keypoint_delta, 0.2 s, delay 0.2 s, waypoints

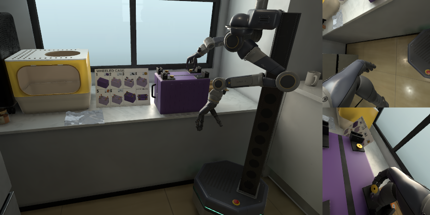R 246 428 1693, -2 100 0, -84 -2 55, 22, tips 15 29 125, 24 66 126, 6 65 126, -10 41 66, -21 39 59. L 284 579 1050, 25 86 -44, 80 -44 -41, 96, tips 15 12 123, 21 -106 124, 4 -106 125, -13 -107 122, -28 -104 102. Base. Camera 1392, 1 41 91, 100 -3 0

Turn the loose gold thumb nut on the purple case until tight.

R499504500483499506517500492t504535484i498484494m499484491r500500495l500500497 L500500500500500499500500499 B500500500
